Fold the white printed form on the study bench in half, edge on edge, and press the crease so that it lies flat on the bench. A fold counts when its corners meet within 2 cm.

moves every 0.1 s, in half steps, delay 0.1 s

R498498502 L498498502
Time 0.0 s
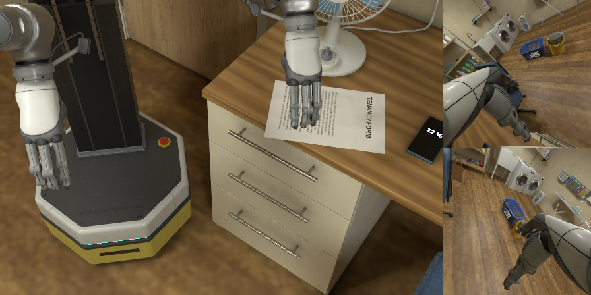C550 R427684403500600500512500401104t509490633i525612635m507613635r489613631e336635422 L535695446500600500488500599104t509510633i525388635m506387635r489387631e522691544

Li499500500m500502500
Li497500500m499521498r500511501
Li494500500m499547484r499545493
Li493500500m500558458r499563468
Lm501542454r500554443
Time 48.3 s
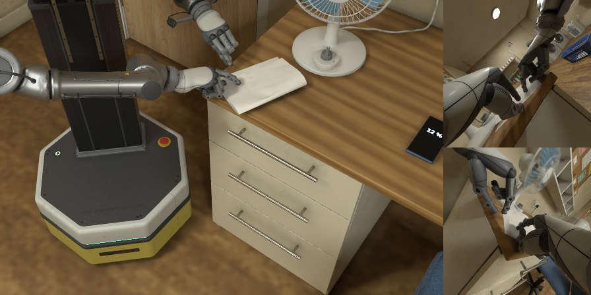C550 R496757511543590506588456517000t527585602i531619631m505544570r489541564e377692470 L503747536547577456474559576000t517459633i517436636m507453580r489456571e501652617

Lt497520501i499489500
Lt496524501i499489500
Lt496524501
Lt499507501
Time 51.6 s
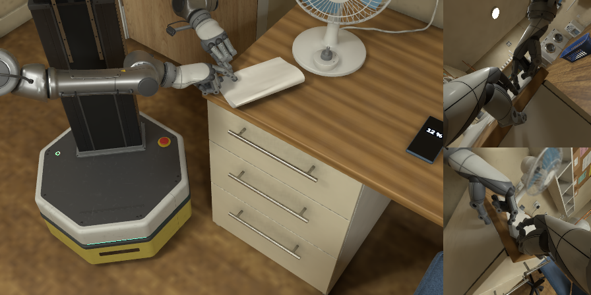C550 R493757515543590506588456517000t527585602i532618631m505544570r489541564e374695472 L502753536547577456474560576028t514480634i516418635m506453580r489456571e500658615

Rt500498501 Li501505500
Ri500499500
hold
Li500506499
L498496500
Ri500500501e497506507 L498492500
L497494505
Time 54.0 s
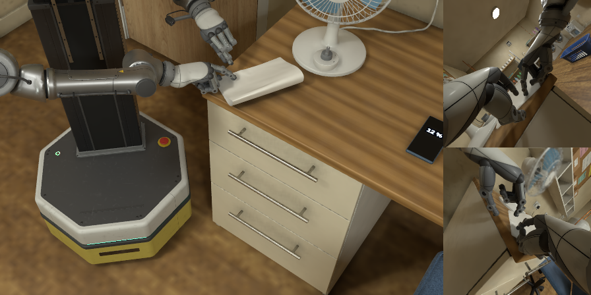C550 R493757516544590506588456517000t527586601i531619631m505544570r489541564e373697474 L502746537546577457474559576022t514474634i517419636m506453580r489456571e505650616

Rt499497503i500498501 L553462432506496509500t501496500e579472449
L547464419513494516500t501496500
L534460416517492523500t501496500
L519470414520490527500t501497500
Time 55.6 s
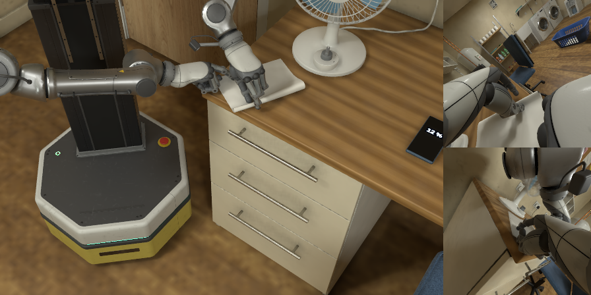C550 R493757516544590506588456517000t527585602i530619631m505544570r489541564e373697474 L518747498522596481450528582007t517459634i517419636m506453580r489456571e527657593

Ri501498500 Lt501497500
L500502500t501497500
Lt501496500
Ri501498501 Lt501496500
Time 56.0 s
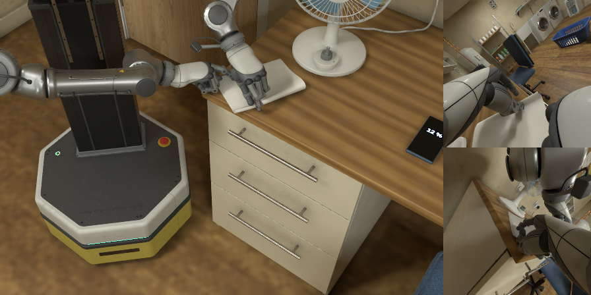C550 R493757516544590506588456517000t527585602i530618631m505544570r489541564e373697474 L519747497521596481450528582004t517456634i517419636m506453580r489456571e528658592

Lt501496500
Li500502500
Ri501498501 Lt500495498i500506499m500500499r500500499
Lt501492496i501510498m501500496r500500497
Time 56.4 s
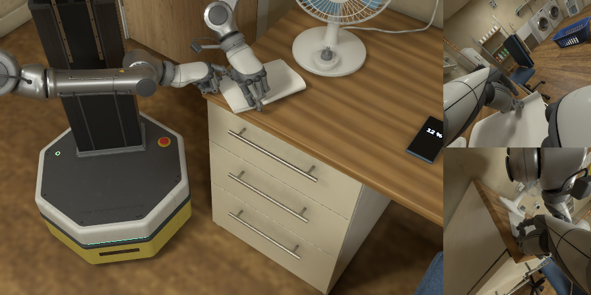C550 R493757516544590506588456517000t527585602i531618631m505544570r489541564e373697474 L519747497521596481450528582001t518453635i517419636m506453580r489456571e528658592

Lt501492497i501509499
Ri501498501 Lt500495498i500506499m500500497r500500497
Lt499508502i499496501m500501500r500500499
Rt499496504 Lt499505502i499498501m500500504r500500503
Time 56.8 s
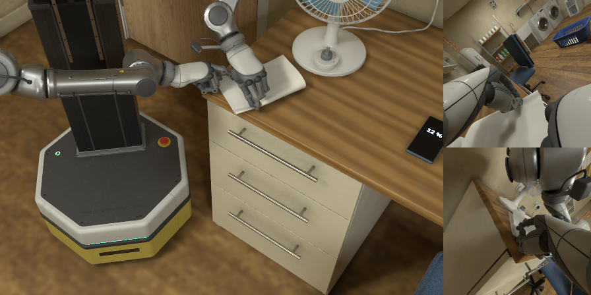C550 R493757516544590506588456517000t527585602i531619631m505544570r489541564e373697474 L519748497522596481450528582000t519446632i517429634m507453576r489456568e527658592

Lt499503502i499501501m500500504
hold
Li500505500
Li500505500
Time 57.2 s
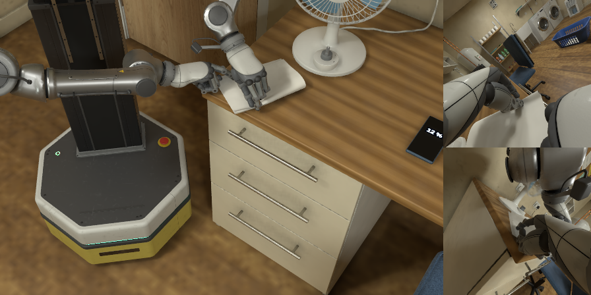C550 R493757516544590507588456517000t527585602i532619631m505544570r489541564e373697474 L519748496522596481450528582000t518451634i516427635m507453580r489457571e527658592

Ri500498500 Li500505500
Li500505500
L498492500i501505500
L498474500i501505500
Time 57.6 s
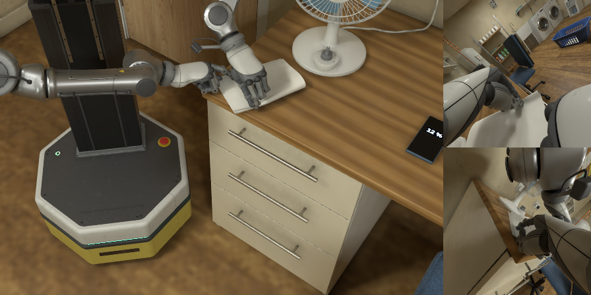C550 R493757516544590506588456517000t527585602i531618631m505544570r489541564e373697474 L519748497522596481450528582000t518450634i517434636m507453580r489456571e527658592

L505458503501500496500i501505500
Ri500499501 L524456507507496486500i500506500e522470496
L546464513514492479500t500501500i501506500e522476489
L561478518515490474500i501507499e518482488
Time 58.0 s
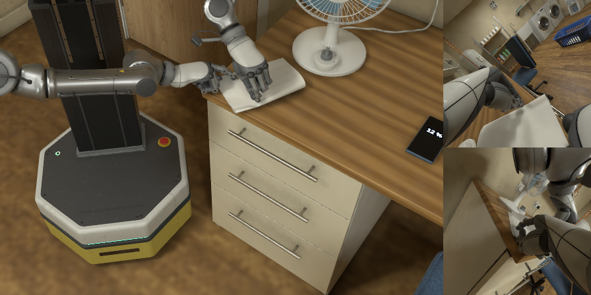C550 R493757516544590506588456517000t527585602i532618631m505544570r489541564e373697474 L521740497526595483450528582000t518452635i517438636m507453580r489456571e530653592

L570488524515490474500t500499499i501505498e514482491
L577496529512490479500i500505498m500500499r500500499e513476495
L576506531509492484500t500496498m500500498r500500498e514474497
Ri499499500 L560518524t501495498i501505498m500500497r500500497
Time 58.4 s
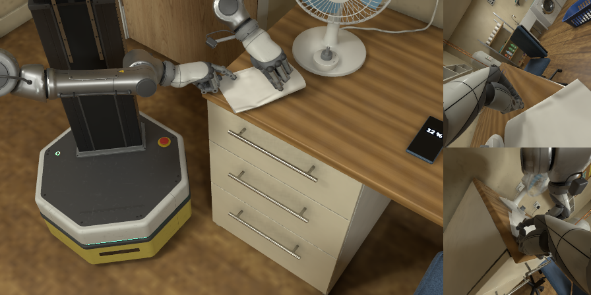C550 R493757516544590507588456517000t527585602i532619631m505544570r489541564e373697474 L535737502541591495449527582000t518454635i518441636m507453580r489456571e534648591

L540528516503498495500m500500497r500500497
L520530508m500500497r500500497
L505530503500500498500t501493499i501506499m500500497r500499498
L498526500t502487497i502511497m500500497r500499498
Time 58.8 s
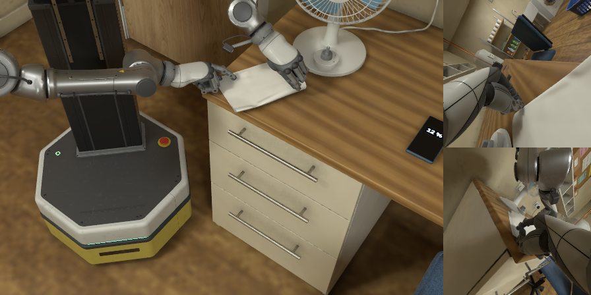C550 R493757516544590506588456517000t527585602i531618631m505544570r489541564e373697474 L548743507546589499449527581000t518454634i518441635m507453576r489456568e534648590

L498522500t502482494i503516494m500500497r500499497
Lt502483494m500500497
Ri500499501 L498502500t502484494m500500497r500499497
Lt502484494m500500497r500499497
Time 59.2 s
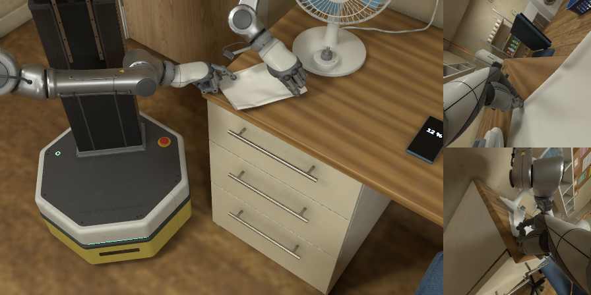C550 R493757516543590506588456517000t527585602i531619631m505544570r489541564e373697474 L548747507547588499449528581000t518451635i519441636m507453572r489455564e532652590

Lt501485494m500499497
Lt501485494r500499498
L498500500t501485494m500499498
Lt501485494
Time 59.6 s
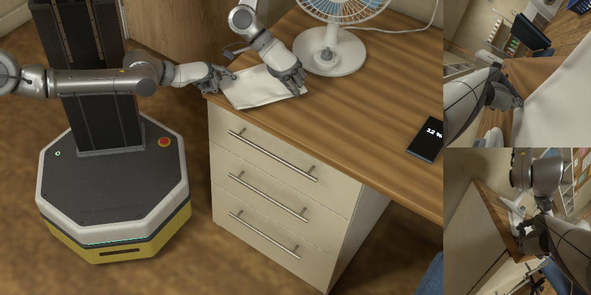C550 R493757516544590507588456517000t527585602i531619631m505544570r489541564e373697474 L548747507547588499449528581000t518451634i519441636m507452569r489454561e532652590

Lt501485495
Lt501485495
Lt501485494
Lt501485494
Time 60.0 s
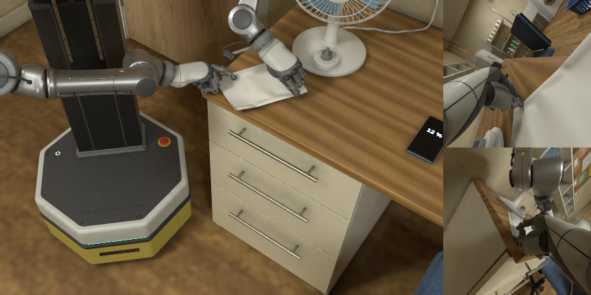C550 R493757516544590507588456517000t527585602i531619631m505544570r489541564e373697474 L548747507547588499449528581000t518451635i519440636m507452568r489453561e532652590

Ri500498500 Lt501485494
Lt501485494
Lt501485494
Ri501499500 Lt501485494
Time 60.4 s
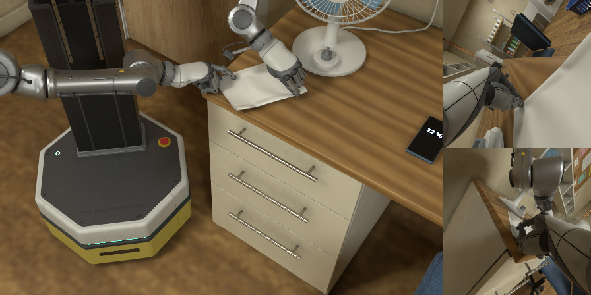C550 R493757516544590506588456517000t527585602i531618631m505544570r489541564e373697474 L548747507547588499449528581000t518451635i519440636m507452568r489453561e532652590

Rt499497504 Lt501485494
Lt501485494
Lt501485494
Ri500499501 Lt501485494
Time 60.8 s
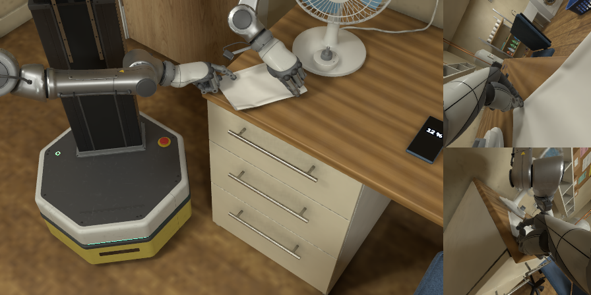C550 R493757516543590506588456517000t527585602i532619631m505544570r489541564e373697474 L548747507547588499449528581000t518451634i519440636m507452568r489453561e532652590

Lt501485495
Lt501485495
Lt501485494
Lt501485494
Ri499498500 Lt501485494
Lt501485494
Lt501485494
Lt501485494
Ri500499501 Lt501485494
Rt499496504 Lt501485494
Ri500499501 Lt501485494
